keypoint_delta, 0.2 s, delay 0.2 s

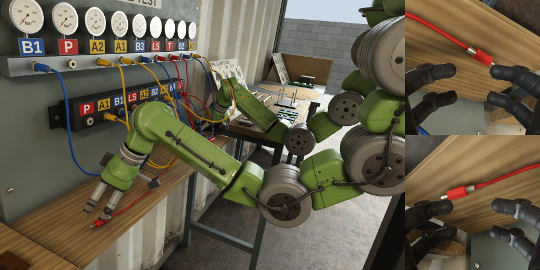R 62 409 1098, -24 87 42, -87 0 -49, 40, tips 18 -28 131, 18 28 131, -18 28 131, -18 -29 131. L -204 411 538, -46 89 -2, 1 -2 -100, 35, tips 18 26 131, 18 -25 131, -18 -26 131, -18 26 131. Base. Camera 452, 4 36 93, 100 -10 0

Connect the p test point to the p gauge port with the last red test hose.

R500500501495500497503500502t500500500i500500500m500501500r500500500 L503500505498498498488496488t500500500i500500500m500500500r500500500 B500500500
